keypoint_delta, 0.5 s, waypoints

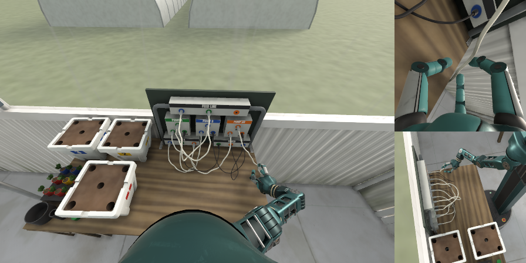R 361 754 377, 4 42 91, 88 -45 17, 38, tips 0 -27 152, 24 14 152, -23 13 153. Base. Camera 1555, 0 74 67, 100 0 0

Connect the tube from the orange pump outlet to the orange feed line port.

R500500500514493503486507497t500507500i493496500m509495500 B500500500
